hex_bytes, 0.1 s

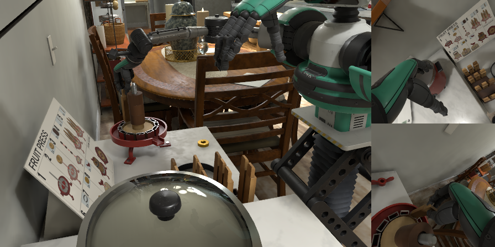R -238 372 1116, -2 100 3, -72 -3 69, 5, tips 15 36 124, 23 56 125, 5 55 125, -10 43 56, -22 42 50. L 114 137 571, 0 100 0, 97 0 23, 96, tips 15 12 123, 21 -106 124, 4 -106 125, -13 -107 122, -28 -104 102. Base. Camera 591, -1 42 91, 100 3 0

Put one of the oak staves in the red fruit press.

8037F37FF800800800FFF800800800800800800800800800800800800800800800800800800800800800000800800800800800800800800800800800800800800800800800800
